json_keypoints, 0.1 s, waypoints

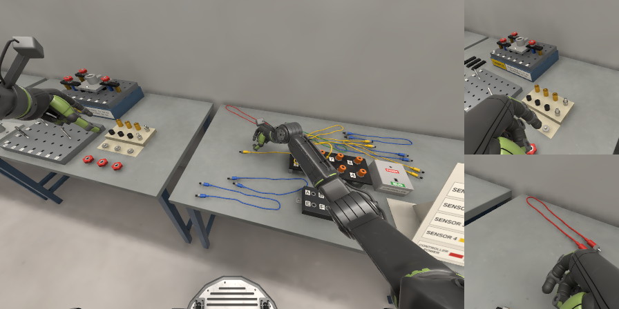R 665 -93 59, 3 47 -88, 100 -8 0, 14, tips 17 27 106, 17 67 108, 6 43 74, -10 40 66, -21 39 60. L 471 364 336, 30 -36 -88, -76 -64 1, 48, tips 15 -4 124, 15 -90 125, 7 -44 75, -10 -40 66, -21 -39 59. Base. Head 0 48. Camera 102 2 619, 67 0 -75, 0 -100 0
{"right": {"points": [661.4, -150.1, 164.5, 648.6, -91.9, 59.0, 682.0, -94.4, 58.9], "thumb": [17.1, 26.8, 106.4], "index": [17.4, 67.3, 107.7], "middle": [6.4, 43.4, 74.4], "ring": [-9.7, 40.4, 65.8], "little": [-21.5, 39.2, 59.5]}, "left": {"points": [435.7, 407.1, 442.5, 445.3, 341.9, 336.6, 497.5, 385.9, 336.2], "thumb": [14.8, -3.6, 123.7], "index": [15.2, -90.1, 124.9], "middle": [6.6, -43.7, 74.6], "ring": [-9.5, -40.3, 66.2], "little": [-21.1, -39.3, 59.5]}, "base": [0.0, 0.0, 0.000], "head": [0.000, 0.839]}

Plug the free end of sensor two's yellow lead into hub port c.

{"right": {"points": [661.1, -147.7, 160.7, 648.6, -90.0, 55.0, 682.0, -92.4, 55.0], "thumb": [17.1, 26.7, 106.4], "middle": [6.5, 43.7, 73.9], "ring": [-9.8, 40.8, 64.2], "little": [-21.0, 39.3, 59.5]}, "left": {"points": [435.7, 406.9, 442.6, 445.3, 341.8, 336.6, 497.5, 385.8, 336.3], "thumb": [15.3, -4.3, 122.8], "middle": [6.6, -43.7, 74.7], "ring": [-9.6, -40.2, 65.5], "little": [-20.6, -39.6, 59.8]}, "base": [0.0, 0.1, 0.000], "head": [-0.014, 0.827]}
